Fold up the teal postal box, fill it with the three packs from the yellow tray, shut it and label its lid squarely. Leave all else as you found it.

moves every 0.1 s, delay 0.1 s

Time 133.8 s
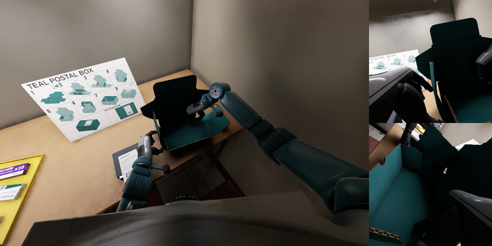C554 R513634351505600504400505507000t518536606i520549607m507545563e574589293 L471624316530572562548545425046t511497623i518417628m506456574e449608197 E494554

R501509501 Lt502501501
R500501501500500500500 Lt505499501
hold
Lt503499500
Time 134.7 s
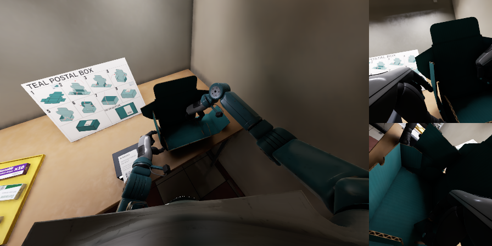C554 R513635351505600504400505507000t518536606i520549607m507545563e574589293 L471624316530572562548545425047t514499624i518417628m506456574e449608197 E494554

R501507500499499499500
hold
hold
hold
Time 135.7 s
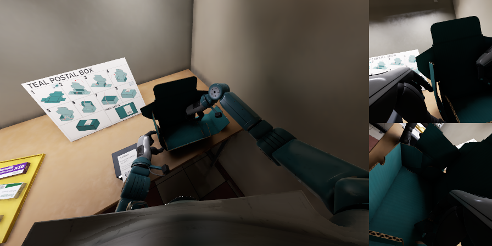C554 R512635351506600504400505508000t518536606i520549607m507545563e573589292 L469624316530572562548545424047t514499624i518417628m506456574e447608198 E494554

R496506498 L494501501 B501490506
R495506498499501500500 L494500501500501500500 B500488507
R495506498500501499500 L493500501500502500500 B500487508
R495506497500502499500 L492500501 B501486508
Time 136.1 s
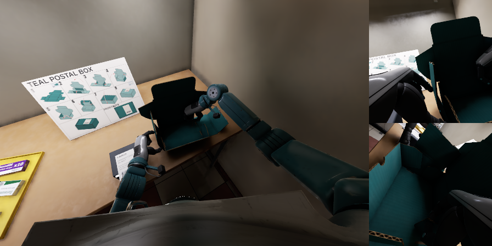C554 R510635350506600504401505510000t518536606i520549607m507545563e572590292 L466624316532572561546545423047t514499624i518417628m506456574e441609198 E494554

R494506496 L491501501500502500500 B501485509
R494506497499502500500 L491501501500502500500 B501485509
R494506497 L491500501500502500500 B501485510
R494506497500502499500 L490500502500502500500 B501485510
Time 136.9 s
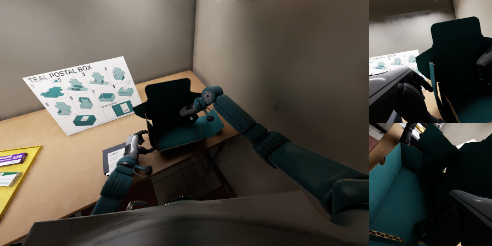C554 R504635348506600503401505516000t518536606i520549607m507545563e570592291 L458624316535572559542545421047t514498624i518417628m506456574e428608200 E494554

R495506497499501499500 L493501501500502500500t498499500 B501488507
R496506498 L494501501t500499500 B501490506
R497506498500501500500 L495501501500501500500t501500500 B500491505
R498506499 L496501501t501500500 B500493505
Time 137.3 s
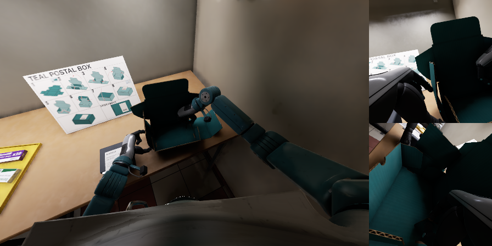C554 R502635347506600504402505517000t518536606i520549607m507545563e569592291 L456624316536572559540545420047t514498624i518417628m506456574e424607200 E494554

R499506499499501500500 L497500501500501500500 B500495504
R499506499 B500497502
hold
R500508499 Lt501500500
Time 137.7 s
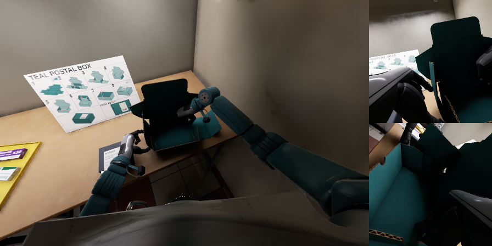C554 R502635347505600503402505518000t518536606i520549607m507545563e569592291 L455624316537572559540545420047t514498624i518417628m506456574e423607200 E494554

R500510499
R501511499
R501512499
hold
R502513499
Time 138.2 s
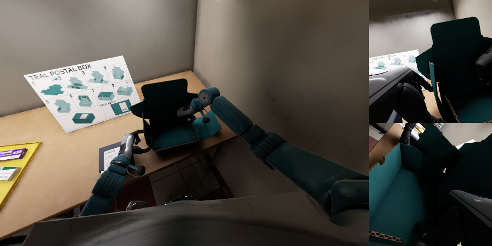C554 R501635347505600503402504518000t518535606i520549607m507545562e569592291 L455624316537572559540545420047t515498624i518417628m506456574e423607200 E494554

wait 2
L501500494497503499500
L503500486494507499500
L506500483494506499500
L508500486496502499500
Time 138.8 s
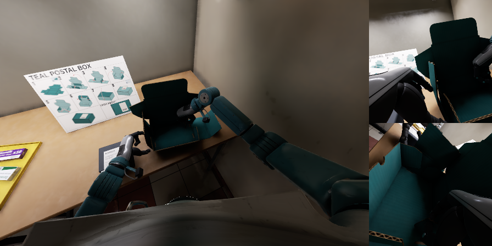C554 R501635347505600503402505518000t518535606i520550607m507545562e569592291 L457624311541575552535540415047t515498624i518416628m506456574e416604199 E494554

L513501492499495500500
L516502497503487501500e555507482
L516503500505484502500e566504482
L513502501506485503500i501502500e562498485
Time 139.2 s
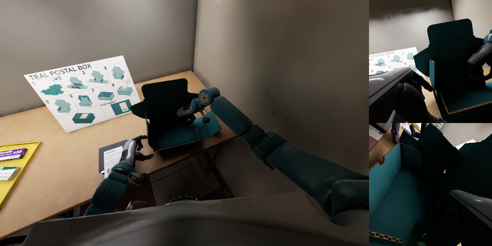C554 R501635347505600503402504519000t518535606i520549607m507545562e569592291 L462624309532574560547542423048t515498624i517415628m506456574e435606192 E494554

L508501501504491503500
L504501502
hold
L501501502
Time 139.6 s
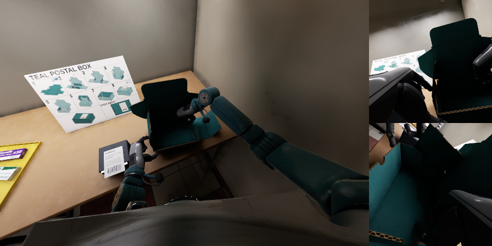C554 R501635347505600503402504518000t518535606i520550607m507545562e569592291 L464624309525572565552546428048t515498624i517415628m506456574e445605190 E494554

hold
L500499507499502501500e485506510
L499496515499504502500e469511523
L499493520500506504500e463511529
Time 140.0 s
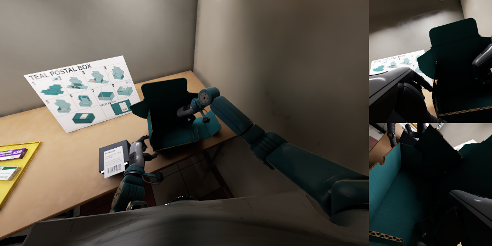C554 R501635347505600503402505518000t518535606i520549607m507545562e569592291 L463623312526573563549547426047t515498624i518417628m506456574e439607194 E494554

L499493520502506506500e470508527
L501494517503508508500t498499500e475505523
L502495515503510510500t497499500
L504498513500513509500t497498501
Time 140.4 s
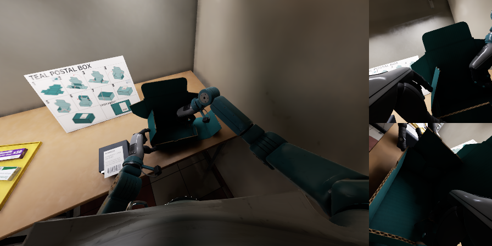C554 R501635348505600504402504518000t518535606i520549607m507545562e569592291 L464621318525574563533555423048t513499624i518417628m506456574e428609204 E494554

L505501511494514508500t497497501
L505503509489514508500t497495501
L506504508487514508500
L505506507486513508500
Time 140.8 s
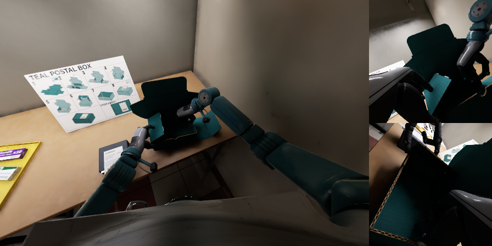C554 R501635348505600504402505518000t518535606i520549607m507545562e569592291 L466621320527583549514547413047t511498625i518416628m506456574e412608219 E494554

L505508507485511508500
L505510508484508508500t498500498
L504511508482505508500t498497498
L503511507481503508500t499493498
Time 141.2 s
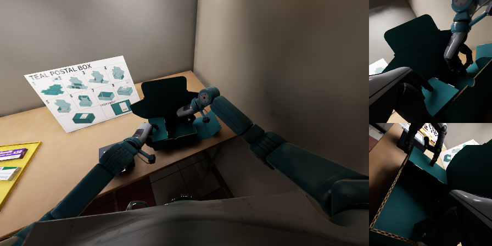C554 R501635348505600504402504518000t518535606i520549607m507545562e568592291 L468624321522594526499527404048t510498624i518416628m506456574e408605235 E494554

L502511506482501509500t499491499
L500511506483498508500t498494500
L498512507484495506500t496499500
R501513498 L497510506489495503500
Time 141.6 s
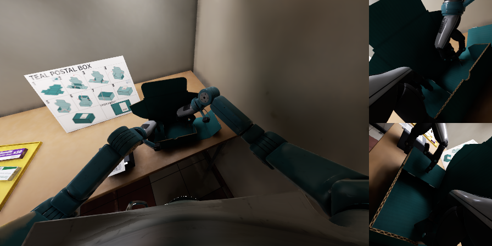C554 R501635348505600504402504518000t518536606i520549607m507545562e568592291 L468628322512599503499503400046t510496623i519415628m506456574e413605247 E494554

hold
Lt497499500
Lt496499501
Lt496504500i500498500
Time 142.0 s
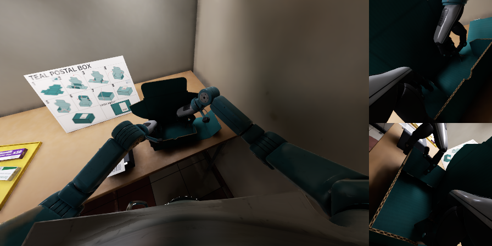C554 R501635348505600503402504518000t518535606i520549607m507545562e568592291 L468629322511599499501499400048t507499624i519416628m506456574e414605248 E494554

Lt495513498i500497500
Li500495500
Lt497511497i499495499
L499502502t499510496
